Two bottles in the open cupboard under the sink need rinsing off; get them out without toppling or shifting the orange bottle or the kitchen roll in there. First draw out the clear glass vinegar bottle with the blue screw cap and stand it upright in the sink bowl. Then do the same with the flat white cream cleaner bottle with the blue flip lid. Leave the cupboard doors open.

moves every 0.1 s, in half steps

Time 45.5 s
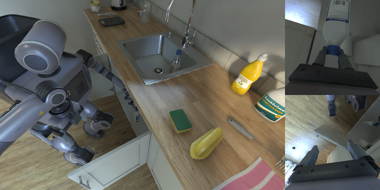C549 R436629316500600500533500594094e391593264 L495753426549566443576500565039e412686491

L436452414498536500500
L438454412498532498500
L441452410500528498500
L445450409498524500500
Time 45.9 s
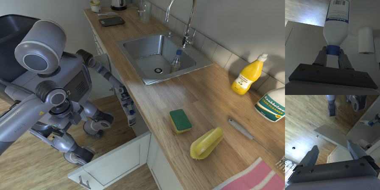C549 R436630316500600500533500594094e391593264 L482743408535566433589499545039e411687491

L451448408498518500500
L455446409498512500500
L461440412498508500500e486538446
L464432415498506500500
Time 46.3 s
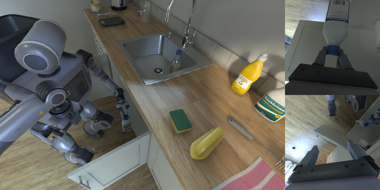C549 R436630316500600500533500594094e391593264 L473733390527566430593500536039e410693482

L471422423498506500500
L474414427496506499500
L477410432496506499500
L478408436498506500500
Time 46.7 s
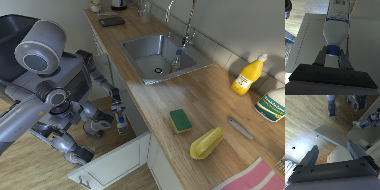C549 R436630316500600500533500594094e391593264 L467716375525566429594499533039e412699470

L481406441498508502500
L482408445498508502500e546516426
L489416453e541510427
L490428461498504500500
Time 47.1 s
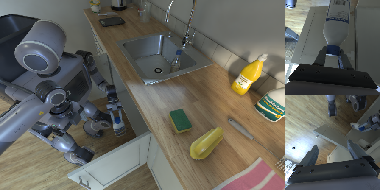C549 R436629316500600500533500594094e391593264 L463698364522566428596500528039e422702455

L493446472498504500500
L494460478498504500500
L498478489
L499490496
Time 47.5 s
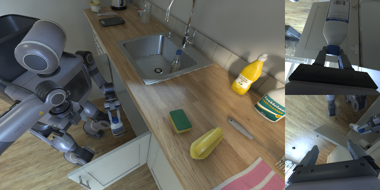C549 R436630316500600500533500594094e391593263 L462689359519566427597500526039e428702447

hold
hold
L500494502
R500492500e498492500 L500488502e500492500
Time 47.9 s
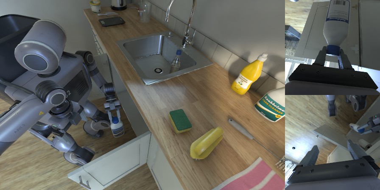C549 R436629316500600500533500594094e391593263 L462689359519566427597500526039e428702447

R500482500e498482500 L500478502e500482500
R498472502e498472500 L500470500e498472502
R498464502e500464500 L500462500e500464502
R500456500e500456500 L500454500e500458500
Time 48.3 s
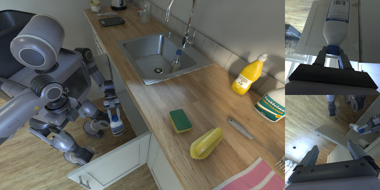C549 R436623316500600500533500594094e390587264 L462683359520565427597500526039e428697447

R500450500e500454502 L500446502e505454497
R500446500e500452502 L500442502e507454493
R500446500e500454502 L500444500e505456495
R500452500e500456500 L500450500e502456498
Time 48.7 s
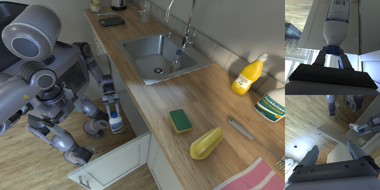C549 R436612316500600500533500594094e390577264 L462672359520566427597500526039e429687446

R500458500e500456500 L500454500e500456500
R500458500e500456500 L500454502e500456502
R498456500e500456500 L498452502e500456500
R498456500e500458500 L500454502e500456502
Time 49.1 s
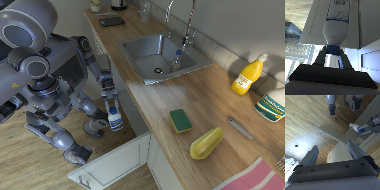C549 R436603316500600500533500594094e391568264 L462663359520566427597500526039e429678446

R500456500e500456500 L500452500e500456500
R500454500e500454500 L500452500e502456500
R500456500e500456500 L500452500e500456500
R498456500e500456500 L500452500e500456500
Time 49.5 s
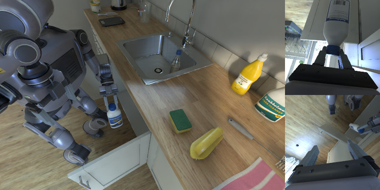C549 R436593316500600500533500594094e391559264 L462653359520566427597500526039e429669446

R500456500e500456500 L500452500e500456500
R500456500e500456500 L498454502e500456502
R500458502e500456500 L498454502e500456502
R500458500e500456500 L500452502e500456502
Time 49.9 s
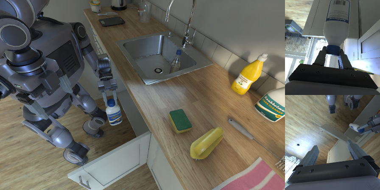C549 R436584316500600500533500594094e391550264 L462644359520566427597500526039e429659446

R500456500e500456500 L500452500e500456500
R500454500e500456500 L500452500e500456500
R498454500e498454500 L500452500e500456500
R498456500e498454500 L500452502e500456502
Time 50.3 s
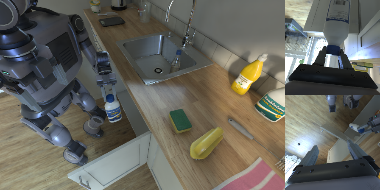C549 R436575316500600500533500594094e391540264 L462635359520566427597500526039e429650446

R498456500e500456500 L500454502e500456502
R500456502e500456500 L500454502e500456502
R500458502e500456500 L500454500e500456502
R500462500e500458498 L498458500e497456504
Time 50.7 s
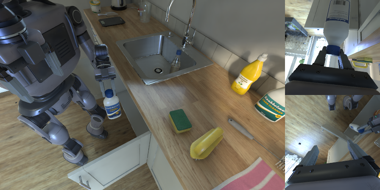C549 R436566316500600500533500594094e390531264 L462626359520565427597500526039e429641446

R500470500e500464498 L498468500e493460507
R500480500e500474498 L500478502e493474507
R500490500 L500486502
hold
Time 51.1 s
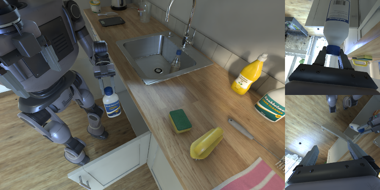C549 R436563316500600500533500594094e391525263 L462622359520566427597500526039e427635447

hold
hold
L500492500
L504478491498498500500
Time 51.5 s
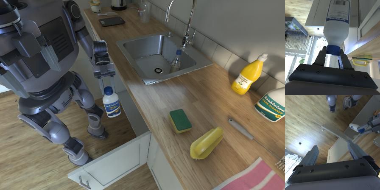C549 R436562316500600500533500594094e391525264 L462622359520566427597500526039e428635447

L507458477498496500500
L511438464498492498500
L517424458498490498500
L521408455498486500500
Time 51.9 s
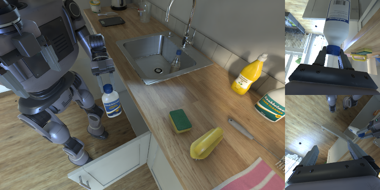C549 R436562316500600500533500594094e391525264 L465609351524565428595500532039e435632434

L523398456498484500500
L526392462498480500500e568436408
L528394475498478500500e583420435
L527402495498476500500e588418467
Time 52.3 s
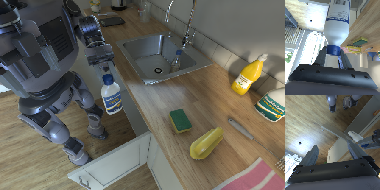C549 R436562316500600500533500594094e391525264 L470588345533566433589501545039e450619415

L529414518498474498500e585420493
L528432544498472498500e593420535
L529450567498472498500e598414579
L535460589498472498500e588418608
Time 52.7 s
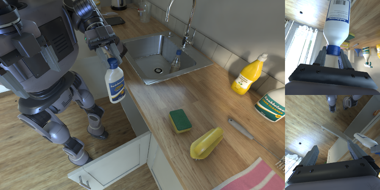C549 R436562316500600500533500594094e391525263 L476576354546566440579501561039e469602421

L541464600498474498500e564426615
L548468604498480498500e542438625
L555472601500486498500e526444636
L564476599500490498500e507446644
